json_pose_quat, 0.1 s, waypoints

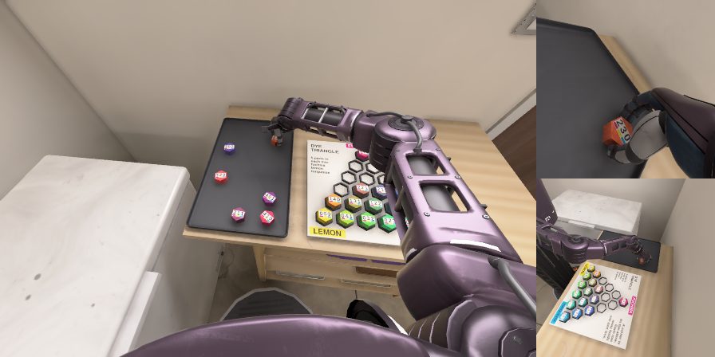R 655 -82 874, 0 0 -100, 99 14 0, 41, tips 13 13 105, 20 66 105, 5 66 106, -8 34 56, -18 32 50. Base. Camera 124 -8 1386, 57 -4 -82, -8 -100 0
{"arm": {"position": [0.655, -0.082, 0.874], "rotation": [0.000, -0.655, -0.755, 0.000], "gripper": 0.041, "thumb": [0.013, 0.013, 0.105], "index": [0.020, 0.066, 0.105], "middle": [0.005, 0.066, 0.106], "ring": [-0.008, 0.034, 0.056], "little": [-0.018, 0.032, 0.050]}, "base": [0.000, 0.000, 0.000]}

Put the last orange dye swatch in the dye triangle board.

{"arm": {"position": [0.655, -0.082, 0.875], "rotation": [-0.001, -0.660, -0.751, -0.001], "gripper": 0.026, "thumb": [0.013, 0.025, 0.105], "index": [0.020, 0.055, 0.106], "middle": [0.005, 0.054, 0.106], "little": [-0.018, 0.033, 0.049]}}
